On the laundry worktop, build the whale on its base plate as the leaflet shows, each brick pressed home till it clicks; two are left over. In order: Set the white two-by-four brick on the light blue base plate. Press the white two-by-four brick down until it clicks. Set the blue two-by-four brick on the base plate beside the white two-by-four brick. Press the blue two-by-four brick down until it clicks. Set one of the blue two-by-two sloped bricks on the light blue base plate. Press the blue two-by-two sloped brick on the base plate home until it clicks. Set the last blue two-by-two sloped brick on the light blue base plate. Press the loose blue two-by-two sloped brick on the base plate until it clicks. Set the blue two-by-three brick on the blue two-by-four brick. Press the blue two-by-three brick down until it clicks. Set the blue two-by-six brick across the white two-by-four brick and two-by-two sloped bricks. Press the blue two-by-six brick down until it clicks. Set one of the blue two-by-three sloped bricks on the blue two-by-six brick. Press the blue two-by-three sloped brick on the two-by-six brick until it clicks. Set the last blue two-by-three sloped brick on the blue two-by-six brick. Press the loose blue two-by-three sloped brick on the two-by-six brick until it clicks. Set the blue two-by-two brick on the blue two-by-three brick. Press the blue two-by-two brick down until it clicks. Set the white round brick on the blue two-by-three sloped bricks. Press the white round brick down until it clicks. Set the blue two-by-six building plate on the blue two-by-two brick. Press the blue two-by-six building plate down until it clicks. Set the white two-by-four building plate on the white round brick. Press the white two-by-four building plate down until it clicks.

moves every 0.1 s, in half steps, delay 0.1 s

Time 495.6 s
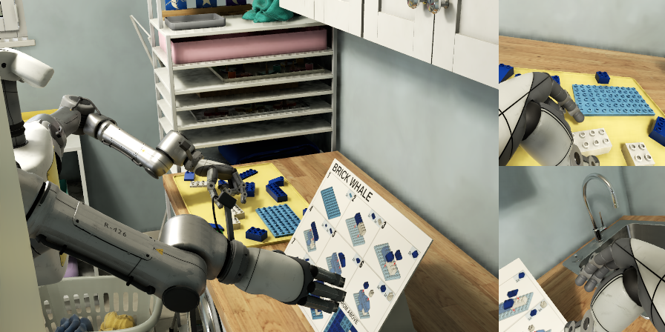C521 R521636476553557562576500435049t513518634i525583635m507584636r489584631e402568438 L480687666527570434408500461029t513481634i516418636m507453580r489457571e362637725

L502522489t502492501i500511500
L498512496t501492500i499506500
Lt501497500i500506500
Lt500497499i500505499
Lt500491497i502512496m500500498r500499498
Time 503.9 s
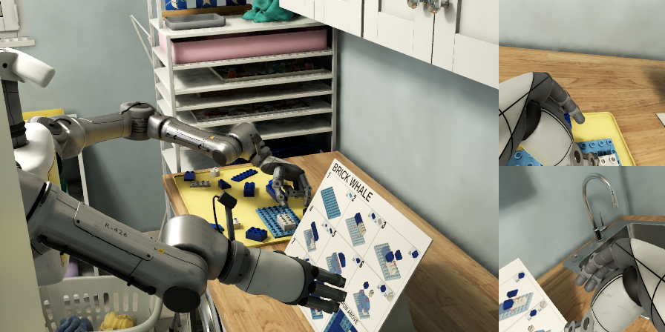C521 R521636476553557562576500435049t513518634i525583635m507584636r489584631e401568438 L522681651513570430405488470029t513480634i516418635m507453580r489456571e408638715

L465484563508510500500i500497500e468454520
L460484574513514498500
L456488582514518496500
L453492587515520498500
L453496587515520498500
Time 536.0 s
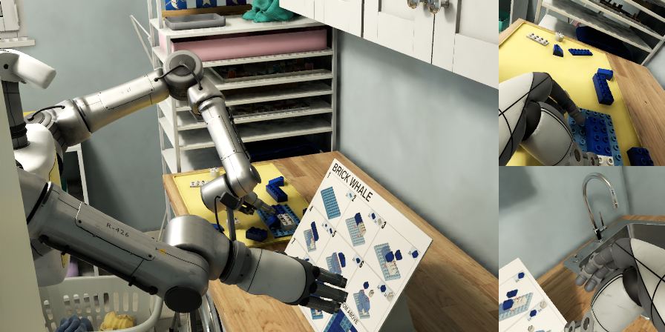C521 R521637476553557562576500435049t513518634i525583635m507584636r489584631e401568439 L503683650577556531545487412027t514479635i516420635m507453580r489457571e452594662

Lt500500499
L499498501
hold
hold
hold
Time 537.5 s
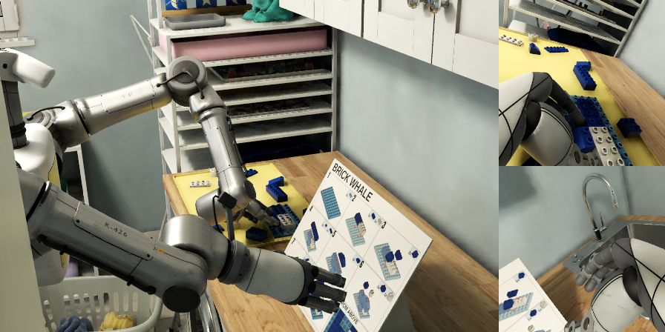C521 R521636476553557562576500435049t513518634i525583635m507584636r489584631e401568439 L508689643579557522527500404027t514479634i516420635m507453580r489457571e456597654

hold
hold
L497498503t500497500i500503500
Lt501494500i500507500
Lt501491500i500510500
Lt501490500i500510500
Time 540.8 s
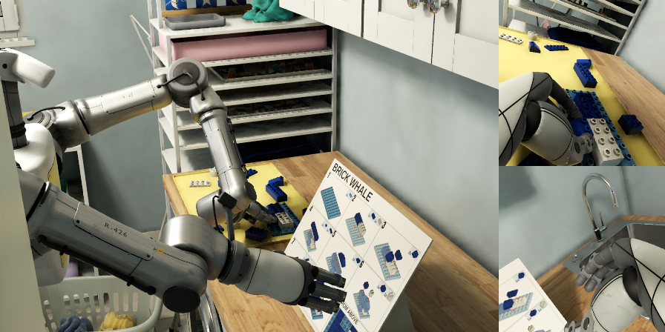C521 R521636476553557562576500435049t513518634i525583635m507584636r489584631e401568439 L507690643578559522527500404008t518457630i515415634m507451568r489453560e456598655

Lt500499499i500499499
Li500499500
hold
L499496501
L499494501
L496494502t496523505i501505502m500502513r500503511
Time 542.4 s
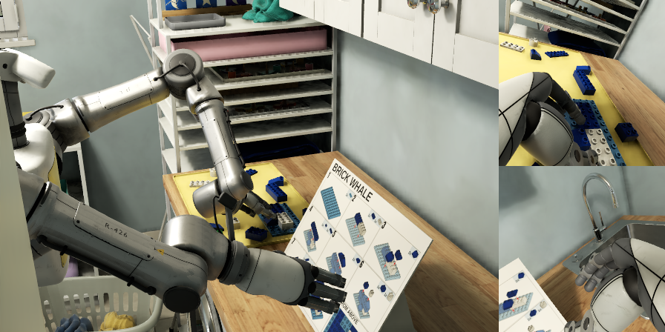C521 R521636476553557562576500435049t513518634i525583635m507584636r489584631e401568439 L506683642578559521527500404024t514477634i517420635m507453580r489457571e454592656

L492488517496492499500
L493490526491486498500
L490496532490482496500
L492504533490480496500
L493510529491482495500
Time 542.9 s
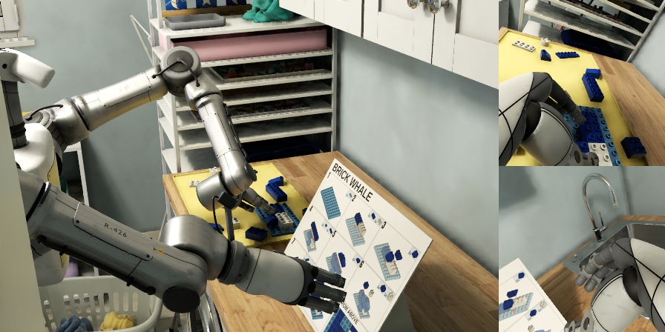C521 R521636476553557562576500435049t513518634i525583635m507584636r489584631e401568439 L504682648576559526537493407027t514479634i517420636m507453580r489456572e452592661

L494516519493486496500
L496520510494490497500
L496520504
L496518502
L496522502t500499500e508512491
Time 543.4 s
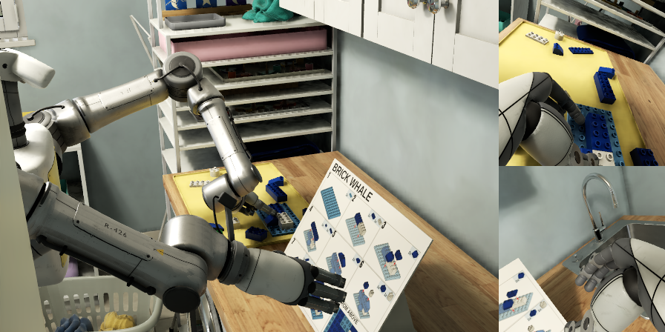C521 R521636475554557562576500435049t513518634i525583635m507584636r489584631e401568439 L504686651576558531546487412028t514480634i517420636m507453580r489456572e452596664

L497528503t500498500
L497534503
L499540504
L497542506t500499501
L497540506
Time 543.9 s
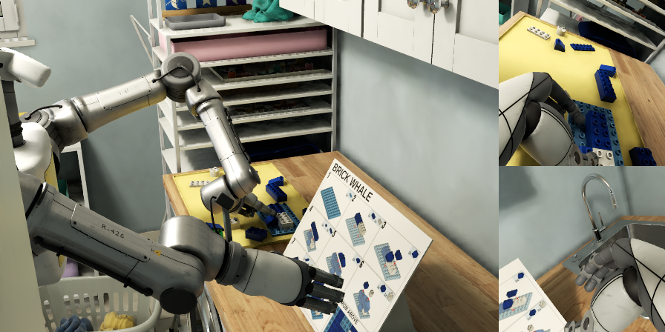C521 R520636475554557563576500435049t513518634i525583635m507584636r489584631e402568439 L504687651578555530546483413026t514479633i517420636m507453580r489456572e452597664

L497528506
L499514504
L499502504t500498501
L497488503t500498501
L485476502
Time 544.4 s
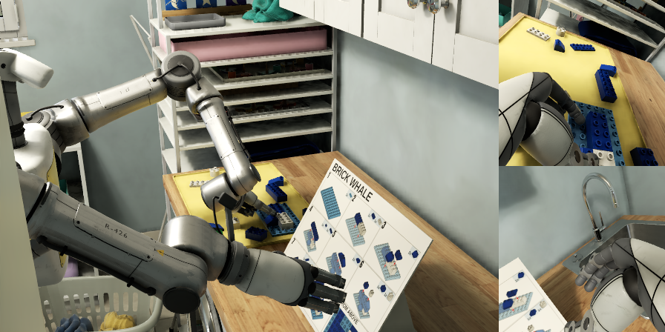C521 R521637476553557562576500435049t513518634i525583635m507584636r489584631e402568439 L504686652576558530546485412026t514479635i517420636m507453580r489456572e451595664

L467466500t500499500
L469472499t500501500
L483488501t500501499
hold
hold
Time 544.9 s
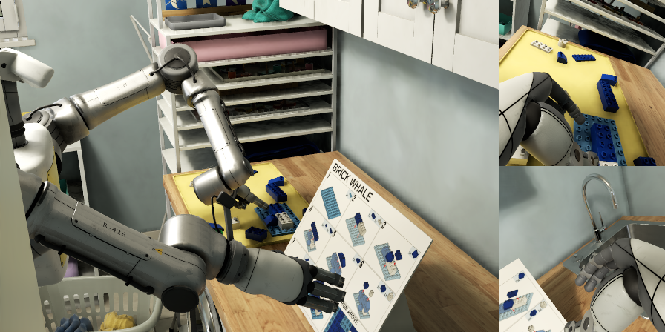C521 R521636476554557562576500435049t513518634i525583635m507584636r489584631e401568439 L499681651575558531546487412026t514478634i517420636m507453580r489456572e450591665

hold
hold
L504492493503504500500
L513488485504508501500
L523494478509514502500
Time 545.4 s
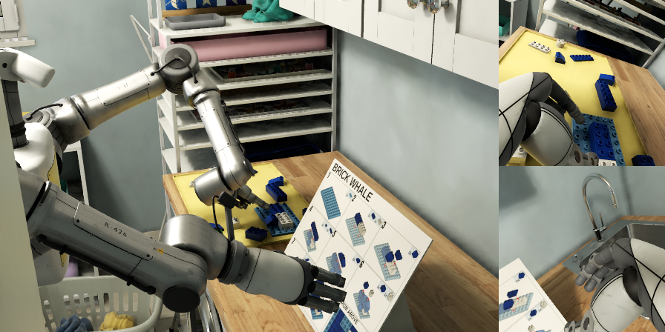C521 R521636476554557562576500435049t513518634i525583635m507584636r489584631e401568439 L501680650576558530543489410026t514479634i517420636m507453580r489456572e450590663

L526504475511522502500
L520522478514524502500
L512536487513522501500
L504540496507514501500
L500534500503506500500
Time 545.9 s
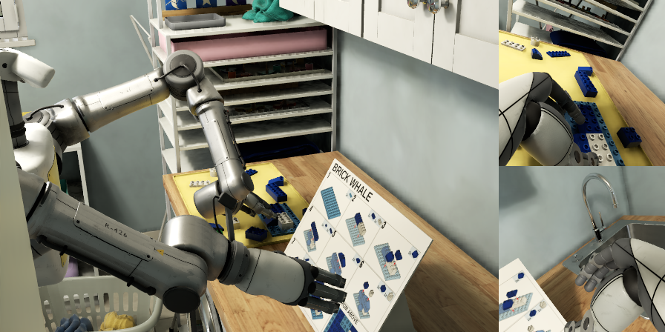C521 R521636476553557562576500435049t513518634i525583635m507584636r489584631e401568439 L506686645579557522527500404026t514479634i517420636m507453580r489456572e454595657

L496520502500502500500
hold
L497498500
hold
hold
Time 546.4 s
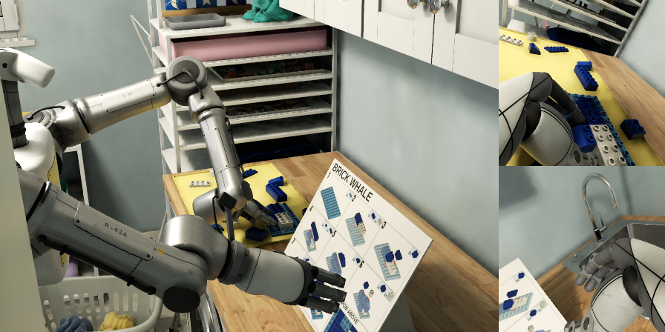C521 R521636476553557562576500435049t513518634i525583635m507584636r489584631e401568439 L506689645579557521526500403026t514479634i517420636m507453580r489456572e455597656

hold
Lt501497500i500504500
L499498504t501494500i500507500
Lt502491500i500510500
Lt500499500i500502500
L497500500t501485497i502516496m500500498r500500498
Lt504463485i506537483m500500497r500500497
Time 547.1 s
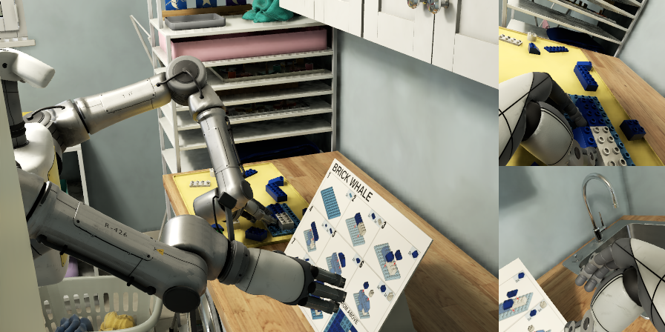C521 R521636476553557562576500435049t513518634i525583635m507584636r489584631e401568439 L506689645579557521526500403017t515473634i517426636m507453580r489456572e455597656

Lt508445469i510552466m500500496r500500497
Lt509444465i511553463m500500497r500500497
Lt509444465i512554462m500500497r500500497
Lt507450469i512559461m500500497r500500497
L499502501t506457473i513564460m500500497r500500497
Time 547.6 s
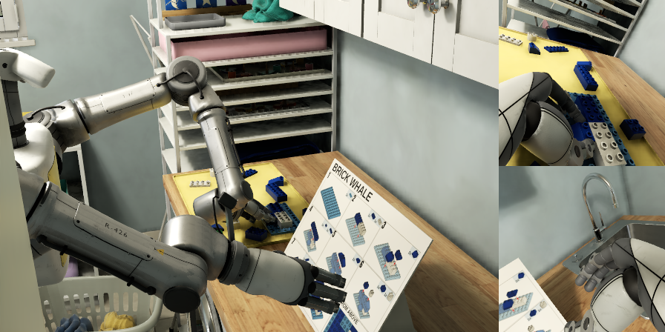C521 R521636476553557562576500435049t513518634i525583635m507584636r489584631e401568439 L506689645579557521526500403008t517461631i517420634m507453575r489456567e455597656

L499508501499500501500t505461475m500500497r500499497
L497514503497500503500t504462475m500500497r500499497
L497520503t504462475m500500497r500499497
L497524503t504462475m500500497
Lt506459471i512566464m500499498r500499498
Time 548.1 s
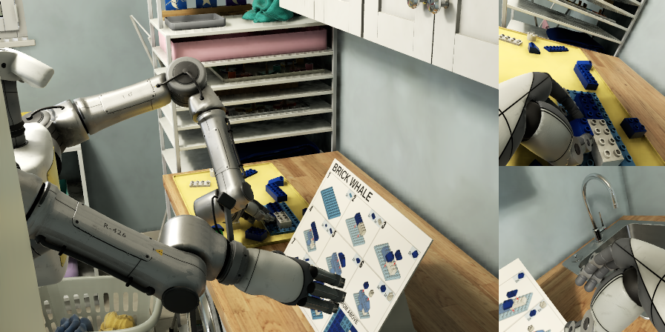C521 R521636475554557562576500435049t513518634i525583635m507584636r489584631e402568439 L506690645579558521526500403006t518457630i517416633m507453571r489455562e455598656

L497516506t506459472i512566465m500499498
L497510506t506459472m500499499r500498499
L497502506t506460472m500499499
L497498506t506460472
L497494506t506460472
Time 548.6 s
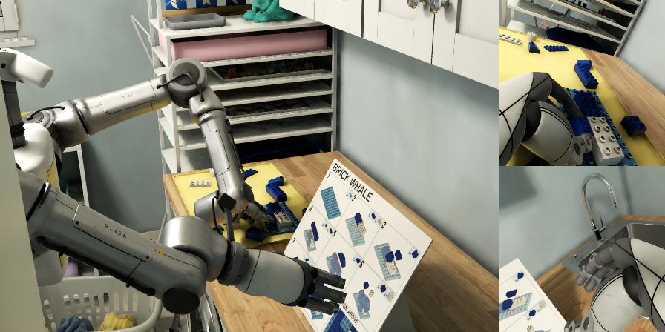C521 R521637475553557562576500435049t513518634i525583635m507584636r489584631e402568439 L506690644578558521526501403006t518456629i516415633m507451568r489453560e455598656

Lt506460472
Lt506460473
Lt505460473
Lt505461473
Lt505462473i513568464
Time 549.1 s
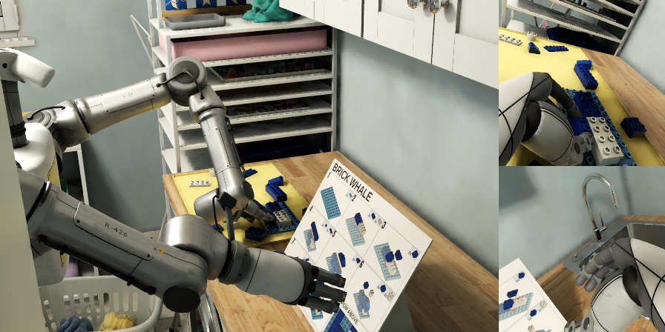C521 R521636476553557562576500435049t513518634i525583635m507584636r489584631e401568439 L506690645578559521526500403006t518454629i516414633m507451568r489453560e455597657

Lt502475486i507547486
Lt500496498i501509500
Lt500501500i500499500
hold
Lt501498499i500497499
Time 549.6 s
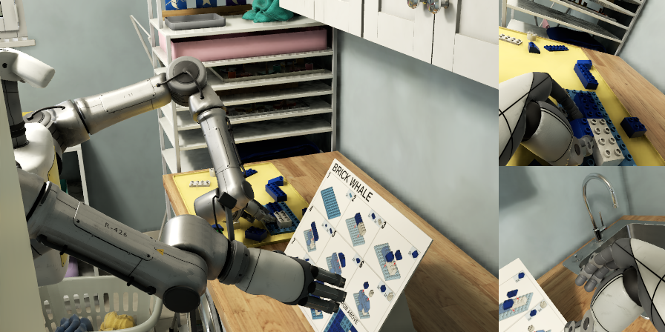C521 R521636476553557562576500435049t513518634i525583635m507584636r489584631e401568439 L506690645578559521526500403010t517459630i516414633m507451568r489453560e455597657

Li500499500
Lt500500499i500499500
hold
L496496502
L497494503t499507502i501501502m500501506r500502505
L499490501t496520505i501505503m500502513r500504511
L497484500i500506502r500503510
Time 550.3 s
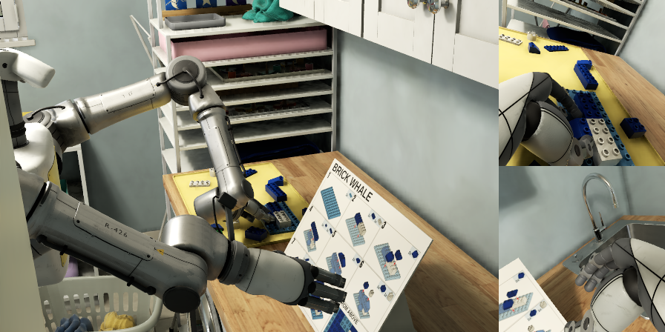C521 R521636476553557562576500435049t513518634i525583635m507584636r489584631e401568439 L506689645578559521526500403016t516465631i516412635m507453573r489455565e455596657

L493478499i500505501
L487472499i500505500
L487474499t500495499i501506499m500500499
L492484500t500501500i500503500m500499500
L497494500
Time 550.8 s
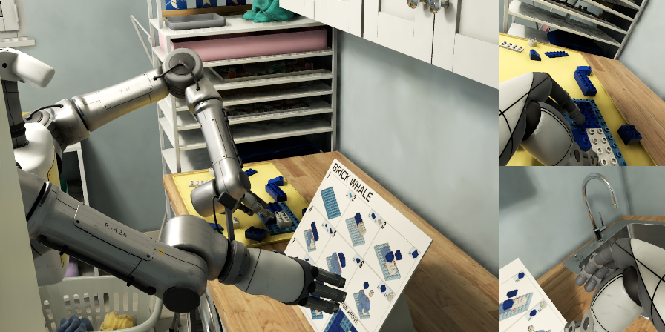C521 R521636476553557562576500435049t513518634i525583635m507584636r489584631e401568439 L505684644578559521526500403023t514476634i516420635m507453580r489457571e453592658

hold
hold
hold
L493494510499496499500
L493488520496490499500m500501500
L491490527491484498500e491494519
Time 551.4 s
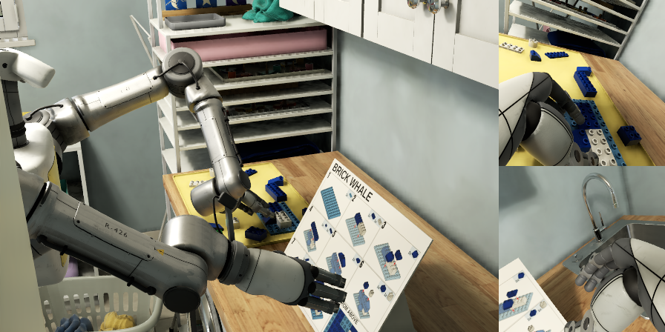C521 R521636476553557562576500435049t513518634i525583635m507584636r489584631e401568439 L504683645578558521527499404026t514478634i516420635m507452580r489457571e453592658

L490496532490482496500e493500520
L492504530490482496500e494508522
L493510526490482496500
L494516519493486496500
L496520510497492497500
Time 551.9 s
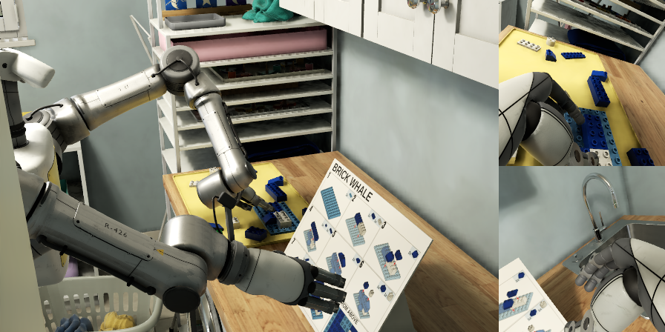C521 R521636476553557562576500435049t513518634i525583635m507584636r489584631e401568439 L503683653576558529543490410026t514478634i516420635m507453580r489457571e451593665

L496520504499496499500
L496518502
L496522502
L497528503
L497534503
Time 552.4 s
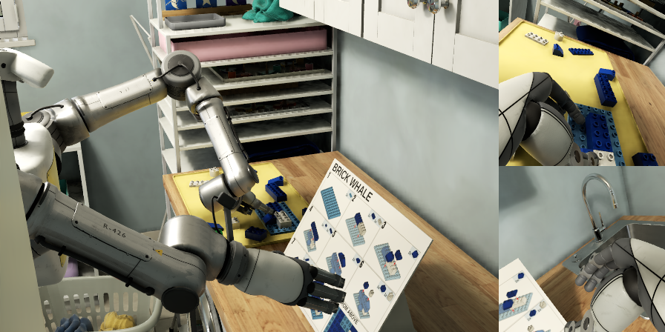C521 R520636475554557562576500435049t513518634i525583635m507584636r489584631e402568439 L503686653577556530545486412025t514478634i516420635m507453580r489457571e452596665

L499540504
L499540504
L497538506t500502501
L497526506
L497512506
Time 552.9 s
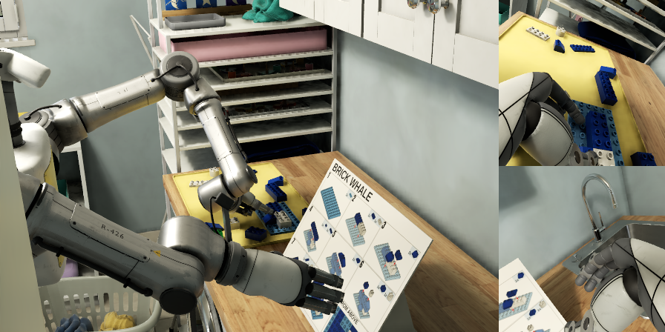C521 R520636475554557563576500435049t513518634i525583635m507584636r489584631e402568439 L503687653578555529545483412025t514478633i516420635m507453580r489457571e451596666

L497498503
L496486502t500501501
L480474501t500501501
L465466500
L470474500t500499500
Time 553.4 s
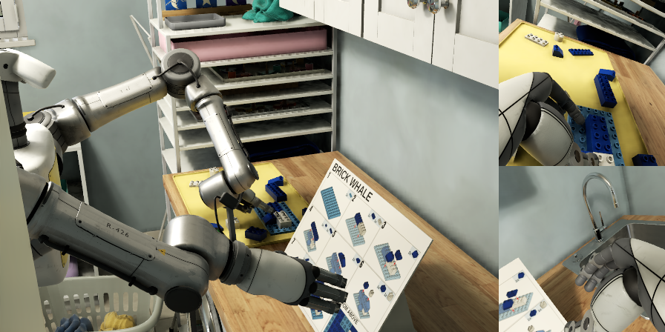C521 R521637476553557562576500435049t513518634i525583635m507584636r489584631e401568439 L501684654576558530545487412027t514480634i516420635m507453580r489457571e450593666

hold
hold
hold
hold
hold
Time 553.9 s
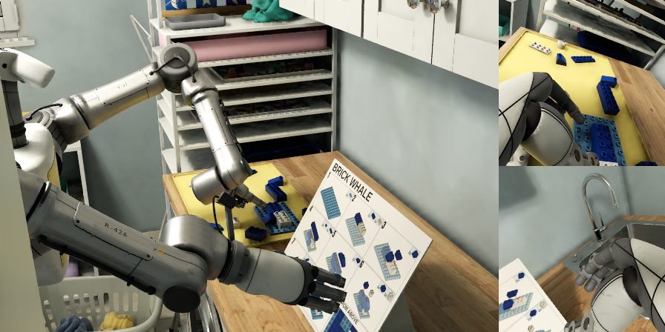C521 R521636476553557562576500435049t513518634i525583635m507584636r489584631e401568439 L498681654575558531545488411026t514479635i516420635m507453580r489457571e449591667

L489498515499500501500t500503500i500497500
L482500532499500504500t499506500i500494500
L473500554498502509500i500494500
L467500570496502513500e463480550
L460500580497504516500
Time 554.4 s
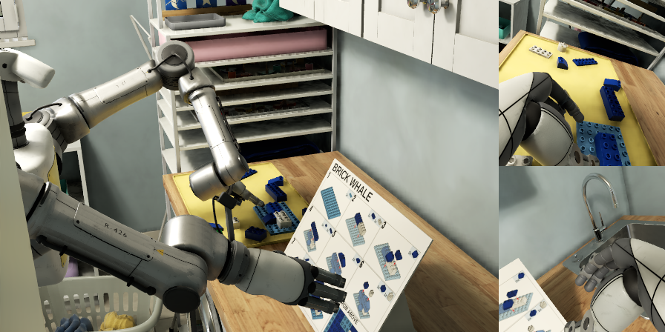C521 R521636476553557562576500435049t513518634i525583635m507584636r489584631e401568439 L494681662573562529545489411034t513484635i516414635m507453580r489457571e443588675

L456500584495504520500
L455500589495504523500
L456500590495504523500
L456500590495504523500
L456500590495506523500e419504572
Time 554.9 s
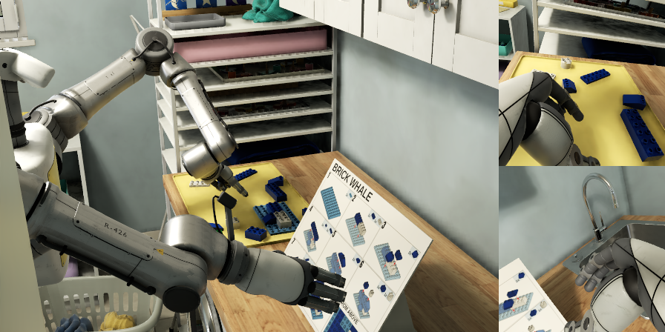C521 R521636476553557562576500435049t513518634i525583635m507584636r489584631e401568438 L484682682562574524543493410035t513485635i516414635m507453580r489457571e429583690

L456502590497506521500e414512571
L456502590497504521500e413522567
L460500580498504517500e423518552
L465500568499504513500
L474500549500502508500
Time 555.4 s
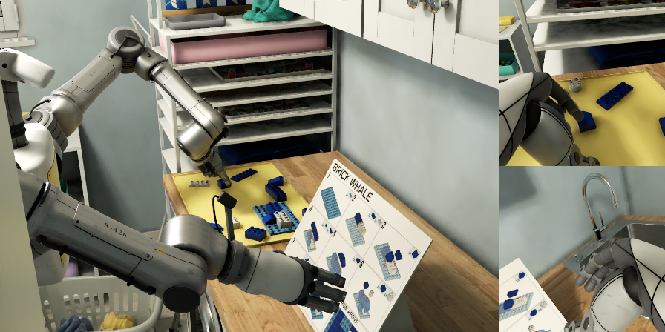C521 R521636476553557562576500435049t513518634i525583635m507584636r489584631e401569438 L472683705547586519539498408035t513485635i516414635m507453580r489457571e406586708

L482500535500502506500e468508517
L490500518e482510511
hold
hold
L500498500
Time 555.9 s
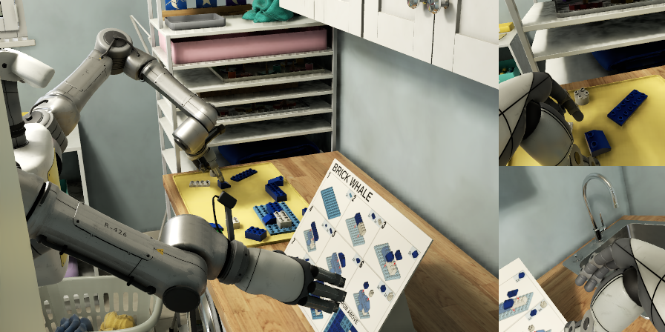C521 R521636476553557562576500435049t513518634i525583635m507584636r489584631e401569438 L468684713544588518538500407035t513485635i516414635m507453580r489457571e398587712

L500500500500498500500t501496500i500502500
L506508505t501493500i500505500
L513520509500498500500t502490500i500509500
L518526510500498500500t502489500i500511500
L515526508t502490500i500511500
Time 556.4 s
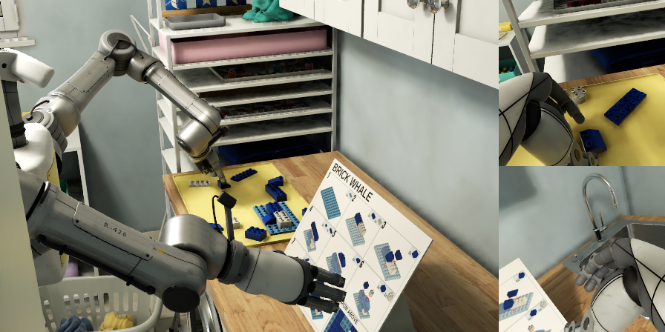C521 R521636476553557562576500435049t513518634i525583635m507584636r489584631e401568439 L471687714543588518539500408021t514475635i516422636m507453580r489457571e402589711

L507520504t500497500i500505500
L501512501t500495499i501507499m500500499r500500499
Lt501489497i502512497m500500497r500500497
Lt501483495i502518495m500500496
Lt501484495i502517495r500500497
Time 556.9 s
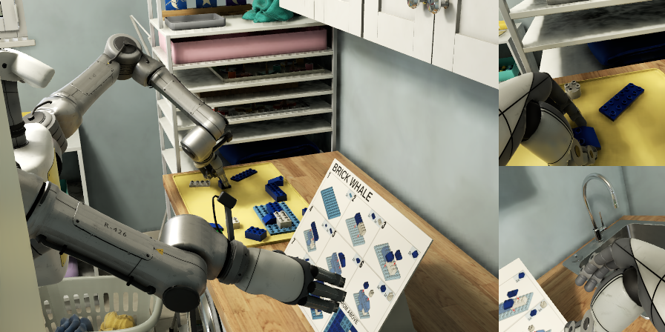C521 R521636476554557562576500435049t513518634i525583635m507584636r489584631e401568439 L472691715543588518539500408014t515470634i517427635m507453578r489456569e404591711

Lt501483495i502518495m500500497r500500497
Lt501483495m500500497r500500497
L499498501t501483495m500500497r500500497
L500486500t501483495m500500497r500499497
L500472497t501483495m500500497r500499497
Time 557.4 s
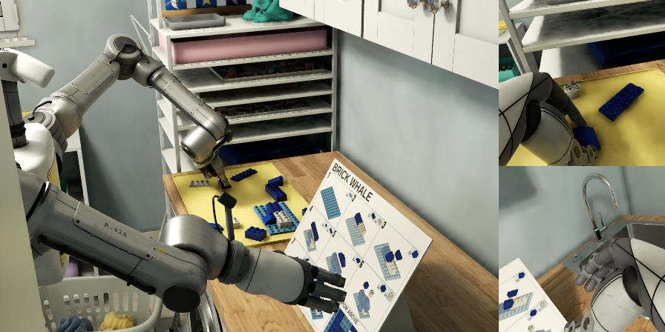C521 R521636476553557562576500435049t513518634i525583635m507584636r489584631e401568439 L473690715543588518539500408013t515470634i516428635m507453574r489456565e404591711

L509458484t501483495m500500497r500499497
L521450468500502500500t501483496m500500497
L538458446t501483496m500499497r500499498
L553472429500504500500t501483495e566488460
L561488420500506500500t501483495m500499499r500498499e578494452
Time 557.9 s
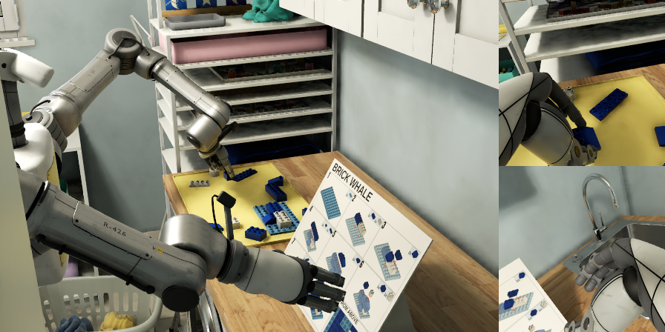C521 R521636476554557562576500435049t513518634i525583635m507584636r489584631e401568439 L479680706543588518538500407014t515470634i516428635m507453569r489455561e406587708

L562494416500506500500t501483495m500499499e578500449
L561498418499506499500t501483495e575506447
L561498418499506499500t501483495
L561498418499506499500t501483495
L558500418500506500500t501483495
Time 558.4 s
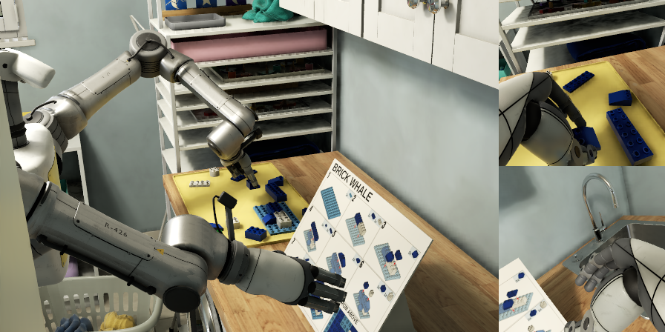C521 R521636476554557562576500435049t513518634i525583635m507584636r489584631e401568439 L498679682544588515533500406014t515470634i516428635m507452568r489453560e429587692

L561500418500508500500t501483495
L560500419499508499500t501483495
L560498419500506497500t501483495
L558500421500506497500t501483495
L554508428t501483495
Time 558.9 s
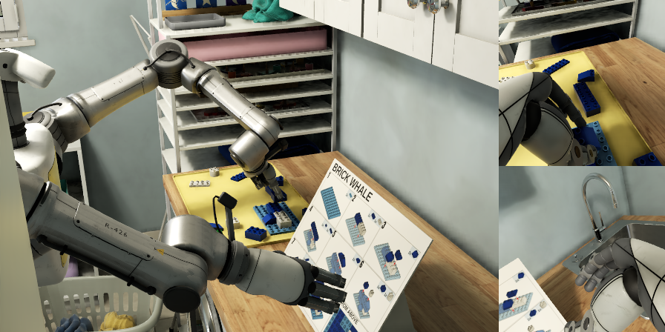C521 R521636476554557562576500435049t513518634i525583635m507584636r489584631e401568439 L513679661545588513528500404014t515470634i516428635m507452568r489453560e442590679

L545518438499504499500t501483495
L528526463t501483495
L511530485t501483495
L501520499t501483495
L496510502t501483495
